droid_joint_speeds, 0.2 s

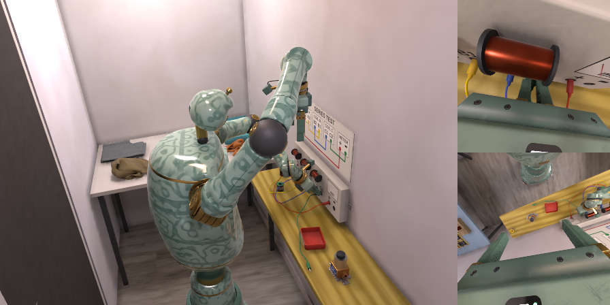R joints 150 23 -99 83 -92 140 -168, 334 -101 587, -1 0 -100, 0 100 0, 110. L joints 82 49 -112 109 45 -72 -63, 526 261 86, 65 11 -75, 15 -99 -1, 11. Torso joints 432. Base. Camera 80 -1139 1072, 3 89 -46, 99 -8 -8

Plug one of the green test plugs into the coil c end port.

[-0.01, -0.01, -0.01, -0.02, 0.00, 0.00, -0.01, 0.00, 0.00, -0.04, 0.01, -0.08, 0.01, 0.03, -0.03, 0.76, 0.000, -0.002, 0.000, 0.00]
